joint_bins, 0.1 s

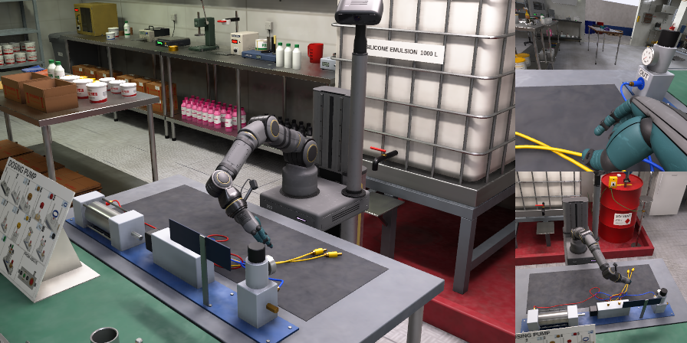R joints -7 52 15 61 41 64 -43, 522 295 956, -51 32 -80, 57 82 -4, 13, tips 13 21 104, 13 57 106, 5 36 62. Torso joints 528. Base. Camera 1543 1315 1696, -65 -68 -34, -72 70 -2

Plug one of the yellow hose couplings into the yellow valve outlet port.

127 133 128 129 132 130 124 41 128 128 128 128 127 128 128 128 128 128 128 128 128
